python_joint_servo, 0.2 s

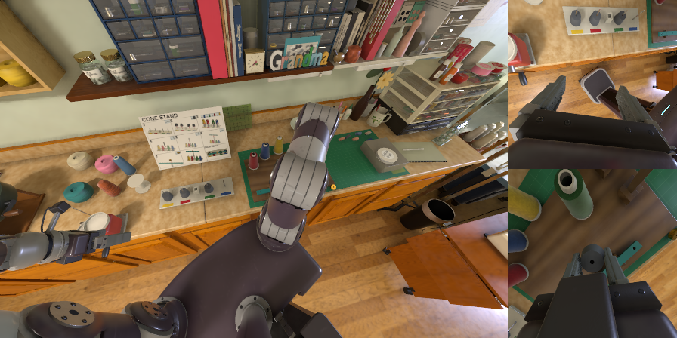R joints 61 10 65 82 -5 6 4, 250 -539 102, 14 -27 -95, -88 -48 1, 43. L joints 25 14 2 129 37 45 83, 360 222 279, 13 -41 -90, -69 -69 22, 94. Torso joints 877. Base. Head -38 56. Camera -3 -45 826, 44 -35 -83, -62 -79 0
right.servo_j([1.069, 0.175, 1.134, 1.424, -0.079, 0.098, 0.079])
right.gripper.move(0.043)
left.servo_j([0.437, 0.242, 0.040, 2.251, 0.650, 0.788, 1.449])
left.gripper.move(0.094)
torso.move(0.877)
base.move(0.000, 0.000, 0.000)
head.move(-0.667, 0.978)

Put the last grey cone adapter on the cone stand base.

right.servo_j([0.950, 0.087, 1.146, 1.547, 0.005, 0.053, -0.006])
right.gripper.move(0.033)
left.servo_j([0.438, 0.242, 0.040, 2.251, 0.651, 0.789, 1.448])
